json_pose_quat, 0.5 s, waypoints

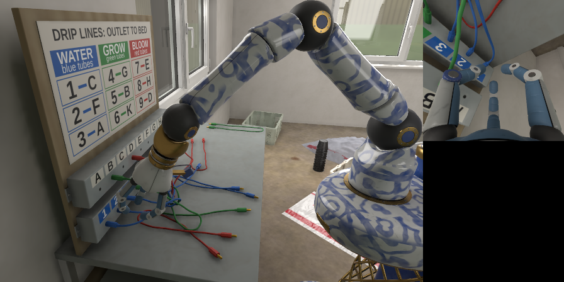R 688 -15 127, 44 -17 -88, 13 98 -12, 33, tips 0 -25 147, 21 12 147, -21 12 147. Base. Camera 608 530 529, -16 -90 -40, -98 18 0
{"arm": {"position": [0.688, -0.015, 0.127], "rotation": [0.230, 0.051, 0.969, -0.073], "gripper": 0.033, "thumb": [0.000, -0.025, 0.147], "index": [0.021, 0.012, 0.147], "middle": [-0.021, 0.012, 0.147]}, "base": [0.000, 0.000, 0.000]}

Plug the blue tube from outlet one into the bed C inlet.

{"arm": {"position": [0.647, -0.070, 0.193], "rotation": [0.176, 0.282, 0.943, -0.014], "index": [0.021, 0.012, 0.146], "middle": [-0.021, 0.013, 0.147]}}
